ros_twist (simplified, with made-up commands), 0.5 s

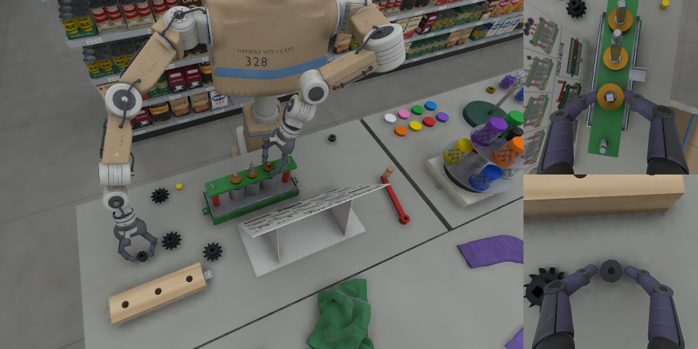R 546 -532 19, 47 4 -88, 9 -100 0, 41, tips 0 -29 146, 0 29 147. L 371 -73 169, 15 -38 -91, -94 -35 0, 32, tips 0 24 146, 0 -25 146. Base. Camera 885 -230 944, -52 14 -84, 20 98 3

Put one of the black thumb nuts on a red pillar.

right_twist: {linear: {x: 0.000, y: 0.000, z: 0.000}, angular: {x: 0.00, y: 0.00, z: 0.00}}
right_gripper: {position: 0.013}
right_thumb: {thumb_x: 0.000, thumb_y: 0.015, thumb_z: -0.009}
right_index: {index_x: 0.000, index_y: -0.025, index_z: -0.012}
left_twist: {linear: {x: 0.000, y: 0.000, z: 0.000}, angular: {x: 0.00, y: 0.00, z: 0.00}}
left_gripper: {position: 0.049}
left_thumb: {thumb_x: 0.000, thumb_y: 0.030, thumb_z: 0.003}
left_index: {index_x: 0.000, index_y: -0.031, index_z: 0.004}
cmd_vel: {linear: {x: 0.000, y: 0.000}, angular: {z: 0.000}}
